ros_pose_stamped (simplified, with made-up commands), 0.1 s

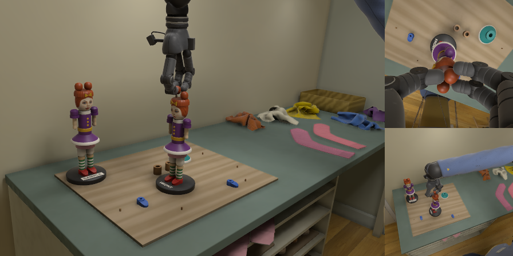R 753 56 295, 0 -8 -100, 12 -99 8, 11, tips 0 -18 158, 15 15 160, -15 15 160. Camera 290 885 488, 42 -86 -30, -89 -46 6
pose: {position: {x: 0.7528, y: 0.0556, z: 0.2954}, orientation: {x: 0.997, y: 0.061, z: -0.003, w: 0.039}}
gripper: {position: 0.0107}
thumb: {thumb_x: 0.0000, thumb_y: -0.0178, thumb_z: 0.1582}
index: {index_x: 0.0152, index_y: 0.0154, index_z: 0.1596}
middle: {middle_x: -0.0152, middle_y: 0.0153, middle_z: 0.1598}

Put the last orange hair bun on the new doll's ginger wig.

pose: {position: {x: 0.7539, y: 0.0558, z: 0.2942}, orientation: {x: 0.998, y: 0.061, z: -0.003, w: 0.034}}
gripper: {position: 0.0000}
thumb: {thumb_x: 0.0000, thumb_y: -0.0140, thumb_z: 0.1566}
index: {index_x: 0.0152, index_y: 0.0123, index_z: 0.1580}
middle: {middle_x: -0.0152, middle_y: 0.0107, middle_z: 0.1578}
